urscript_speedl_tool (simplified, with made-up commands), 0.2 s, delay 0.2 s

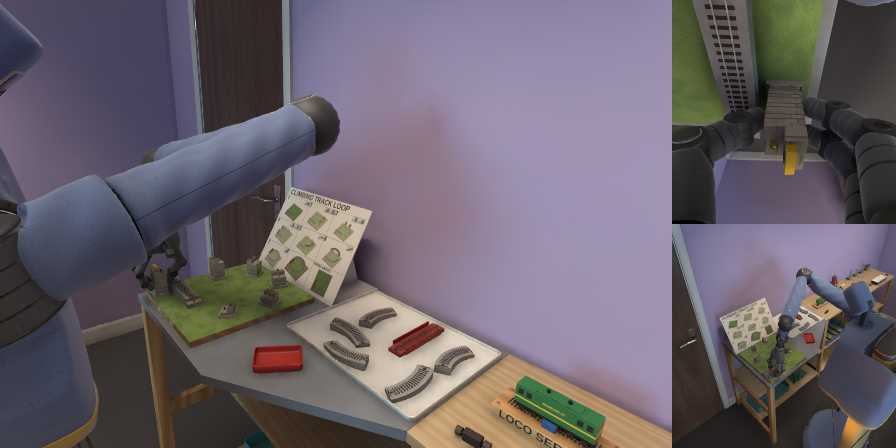R -505 501 1070, -21 95 22, -78 -2 -63, 31, tips 0 -28 176, 15 26 178, -15 27 178. Camera 566, 1 29 96, 100 -2 0

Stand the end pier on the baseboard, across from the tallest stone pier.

speedl(in_tool([-0.029, -0.001, -0.125, 0.00, 0.00, 0.02]), a=5)
rq_move(178)
set_thumb([0.000, -0.012, 0.000])
set_index([0.000, 0.014, 0.000])
set_middle([0.000, 0.011, 0.000])
